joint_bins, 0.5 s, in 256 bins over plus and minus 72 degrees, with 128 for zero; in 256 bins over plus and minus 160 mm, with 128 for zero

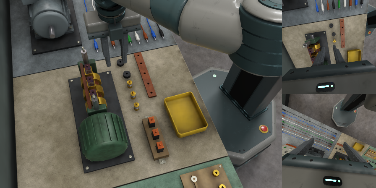R joints 125 64 -80 138 -48 104 -99, 322 -301 398, 0 0 -100, 0 100 0, 128. L joints 98 4 -104 84 -81 78 -28, 599 -78 150, 0 1 -100, -96 27 0, 35. Torso joints 729. Camera 809 380 763, -29 -45 -85, -85 52 2

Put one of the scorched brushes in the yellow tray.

128 128 128 128 128 128 128 255 127 117 131 94 131 136 106 69 128
